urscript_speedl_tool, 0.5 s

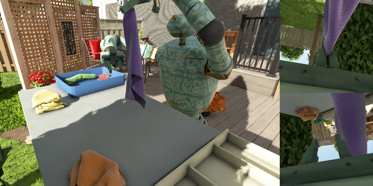R -111 197 741, 29 42 -86, 95 1 33, 41. L -58 -53 678, -72 56 -41, 49 0 -87, 3. Base. Camera 1232, 0 39 92, 100 -1 0

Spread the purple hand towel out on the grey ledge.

speedl(in_tool([-0.015, 0.024, 0.095, 0.00, 0.00, 0.00]), a=5) # right
rq_move(159) # right
speedl(in_tool([0.000, 0.001, 0.000, 0.00, 0.00, 0.00]), a=5) # left
rq_move(251) # left
set_base([0.000, 0.000, 0.000])
